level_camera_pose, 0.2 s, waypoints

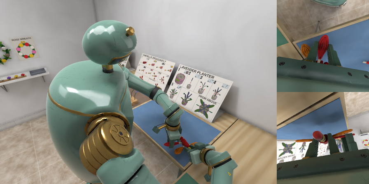R 240 622 476, -25 59 76, -95 1 -32, 26. L 152 619 508, 3 100 3, -10 -3 99, 26. Base. Camera 688, -1 51 86, 100 2 0
R560655369475559576405501468026 L538655377503600503490497599026 B500500500

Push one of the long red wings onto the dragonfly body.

R560656369474559576405501467025 L538655377503600503490497599001
